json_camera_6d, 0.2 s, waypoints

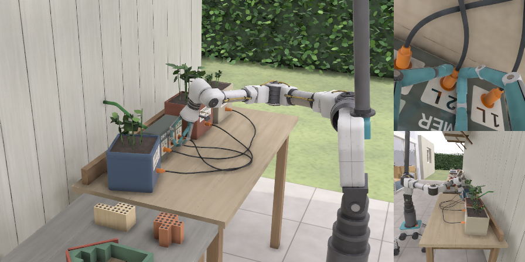R -88 58 2393, -36 80 48, -43 31 -85, 5, tips 0 -16 199, 3 2 198, -3 6 197. Base. Camera 1871, 1 -92 -39
{"arm": {"position": [-0.088, 0.058, 2.393], "rotation": [0.828, 0.509, -0.234, -0.431, 0.312, -0.847], "gripper": 0.005, "thumb": [0.000, -0.016, 0.199], "index": [0.003, 0.002, 0.198], "middle": [-0.003, 0.006, 0.197]}, "base": [0.000, 0.000, 0.000]}

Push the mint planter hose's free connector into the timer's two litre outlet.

{"arm": {"position": [-0.086, 0.058, 2.392], "rotation": [0.828, 0.516, -0.220, -0.419, 0.310, -0.854], "gripper": 0.005, "thumb": [0.000, 0.003, 0.193], "index": [-0.013, -0.008, 0.190], "middle": [0.007, -0.004, 0.191]}, "base": [0.000, 0.000, 0.000]}
